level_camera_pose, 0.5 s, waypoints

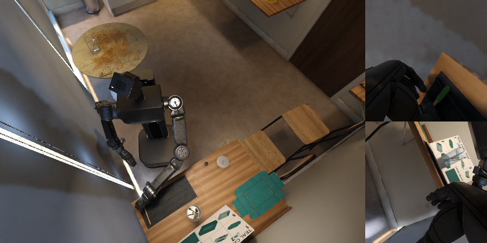R -399 1408 325, 10 89 -44, 83 -32 -45, 81, tips 13 -10 103, 18 89 104, 3 90 105, -11 90 102, -24 88 86. L -265 1355 16, 14 95 -28, 90 0 44, 10, tips 14 -24 90, 15 -56 92, 5 -37 62, -8 -33 55, -18 -33 50. Base. Camera 2205, 0 91 42, 100 0 0
R400852331510589456583468455081t500500500i500500500m500500500r500500500l500500500 L434839254514595472590500544010t500500500i500500500m500500500r500500500l500500500 B500500500

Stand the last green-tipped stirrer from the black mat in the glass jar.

L433844254514595472590500544010
